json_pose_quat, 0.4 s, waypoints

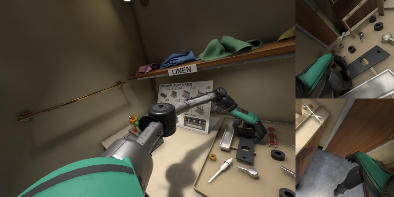R 447 -217 93, 0 0 -100, 100 1 0, 96, tips 15 -12 123, 21 106 124, 4 106 125, -13 107 122, -28 104 102. L 671 341 28, 1 -1 -100, -38 93 -2, 46, tips 15 -14 125, 23 -75 126, 6 -75 125, -10 -40 66, -21 -39 60. Base. Head 67 9. Camera 175 85 441, 32 91 -27, 88 -39 -27
{"right": {"position": [0.447, -0.217, 0.093], "rotation": [0.000, -0.704, -0.710, 0.000], "gripper": 0.096, "thumb": [0.015, -0.012, 0.123], "index": [0.021, 0.106, 0.124], "middle": [0.004, 0.106, 0.125], "ring": [-0.013, 0.107, 0.122], "little": [-0.028, 0.104, 0.102]}, "left": {"position": [0.671, 0.341, 0.028], "rotation": [0.003, -0.191, 0.981, -0.007], "gripper": 0.046, "thumb": [0.015, -0.014, 0.125], "index": [0.023, -0.075, 0.126], "middle": [0.006, -0.075, 0.125], "ring": [-0.010, -0.040, 0.066], "little": [-0.021, -0.039, 0.060]}, "base": [0.000, 0.000, 0.000], "head": [1.169, 0.166]}

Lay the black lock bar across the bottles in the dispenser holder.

{"right": {"position": [0.446, -0.217, 0.093]}, "left": {"gripper": 0.028, "thumb": [0.017, -0.038, 0.120], "index": [0.023, -0.065, 0.123], "middle": [0.006, -0.066, 0.123], "ring": [-0.010, -0.040, 0.061], "little": [-0.020, -0.040, 0.055]}, "head": [1.168, 0.166]}
